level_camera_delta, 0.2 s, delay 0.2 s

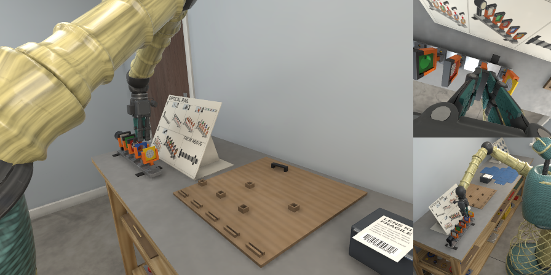R -285 282 997, -6 100 -7, 59 -2 -81, 13. Base. Camera 1284, -2 30 95, 100 8 0

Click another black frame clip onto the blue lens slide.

R498506498499500502487 B500500500
